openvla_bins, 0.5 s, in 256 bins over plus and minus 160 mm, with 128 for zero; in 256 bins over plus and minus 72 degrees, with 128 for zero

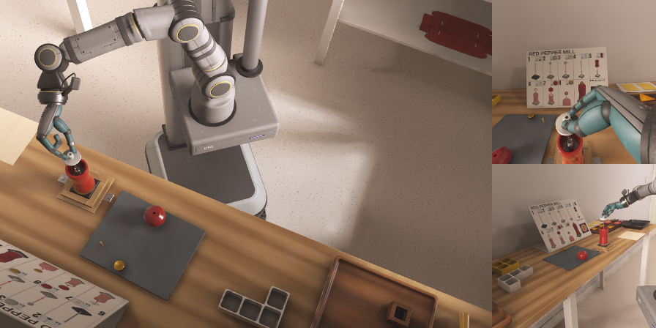R -414 -26 1195, 49 77 40, -67 63 -39, 2, tips 13 28 104, 14 50 105, 5 37 56. Base. Camera 1265, 8 -46 -88

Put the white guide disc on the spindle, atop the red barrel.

126 143 157 128 128 128 0 128 128 128 128 128 128 128 128 128 128 128 128
